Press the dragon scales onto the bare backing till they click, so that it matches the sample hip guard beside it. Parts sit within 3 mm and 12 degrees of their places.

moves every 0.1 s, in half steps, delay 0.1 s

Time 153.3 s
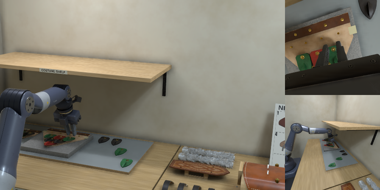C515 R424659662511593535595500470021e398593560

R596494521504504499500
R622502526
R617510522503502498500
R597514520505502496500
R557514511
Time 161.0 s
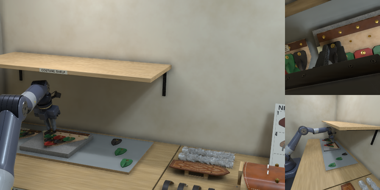C515 R396659679511593535595500470021e388602573

R502512503
R502516499
R500522497
R500532497
R500540497
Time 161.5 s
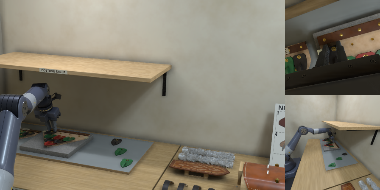C515 R397661680511592539595501470021e388602573

R500542497
hold
hold
R500514497
R500492497
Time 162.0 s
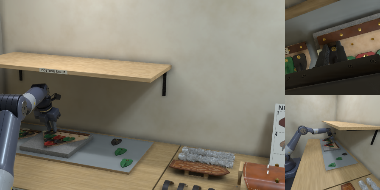C515 R397661680512591539595501470021e388601572

R502482496
R506476495
R521478481499500498500
R540480466499496498500
R566480445500494497500
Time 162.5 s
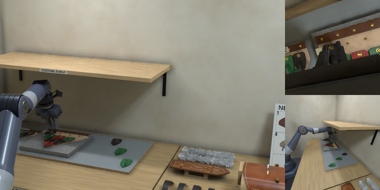C515 R399657677512592537596500471021e389601572

R588484428500492497500
R598486418499492498500
R600492416499494498500
R601494415
R601496415
